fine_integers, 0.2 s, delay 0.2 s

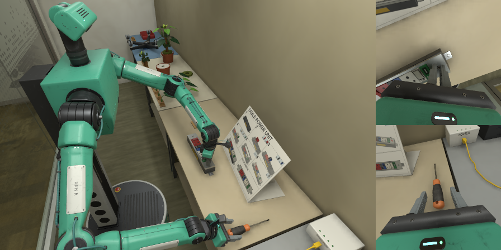R 580 -516 58, 82 13 -56, 17 -99 1, 60. L 562 -148 58, -2 0 -100, -46 -89 1, 8. Base. Camera 362 -911 942, 10 78 -62, 99 -16 -4
57958,-51616,5837,-27000,-2302,-14410,5998,56194,-14750,5840,30498,-7458,-396,770,0,0,0

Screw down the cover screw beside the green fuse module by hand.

57956,-51604,5852,-27002,-2302,-14409,5998,56529,-14753,6049,30689,6883,-258,2270,-9,-4,-1
